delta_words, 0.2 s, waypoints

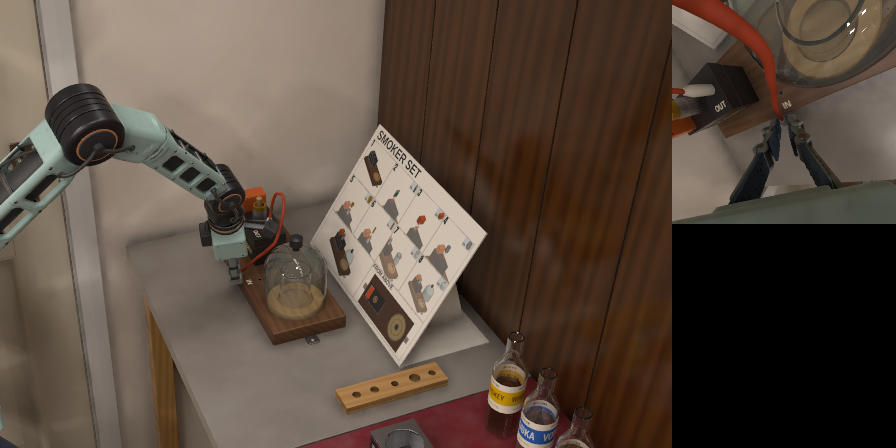R -158 1202 1593, 3 92 39, 19 37 -91, 14. Base. Camera 1261, 2 56 83, 100 -3 0

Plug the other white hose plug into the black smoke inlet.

R right 11 up 18 away 3 tipnear 5 ccw 3 tipright 12 close 5 B500500500
